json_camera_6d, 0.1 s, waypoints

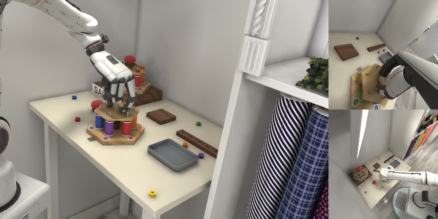R -168 -18 1157, -9 92 39, 90 24 -35, 39, tips 21 35 177, 34 95 178, 9 96 178, -14 58 88, -31 55 78. Camera 587, 12 -91 -41
{"arm": {"position": [-0.168, -0.018, 1.157], "rotation": [0.417, -0.323, 0.850, 0.905, 0.240, -0.352], "gripper": 0.039, "thumb": [0.021, 0.035, 0.177], "index": [0.034, 0.095, 0.178], "middle": [0.009, 0.096, 0.178], "ring": [-0.014, 0.058, 0.088], "little": [-0.031, 0.055, 0.078]}}

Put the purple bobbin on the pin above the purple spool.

{"arm": {"position": [-0.164, -0.049, 1.142], "rotation": [0.417, -0.325, 0.849, 0.905, 0.240, -0.352], "gripper": 0.037, "thumb": [0.021, 0.037, 0.177], "index": [0.033, 0.095, 0.178], "middle": [0.009, 0.095, 0.178], "ring": [-0.014, 0.058, 0.093], "little": [-0.030, 0.056, 0.084]}}
